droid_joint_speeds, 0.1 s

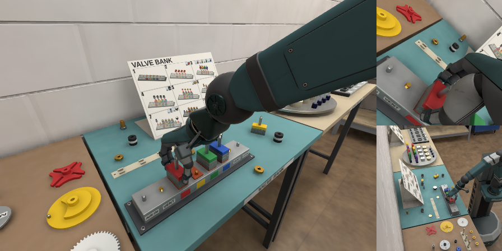R joints 79 4 120 18 5, 171 -480 66, 5 0 -100, 13 -99 1, 45, tips 15 14 124, 22 75 125, 4 75 125. Torso joints 472. Base. Camera 318 -196 360, -48 -74 -47, -83 55 -2

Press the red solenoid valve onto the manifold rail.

[0.01, 0.03, -0.03, 0.01, -0.01, 0.68, 0.000, 0.000, 0.000, 0.000, 0.000, 0.000, 0.000, 0.000, 0.000, 0.000, 0.000, 0.000, 0.00]
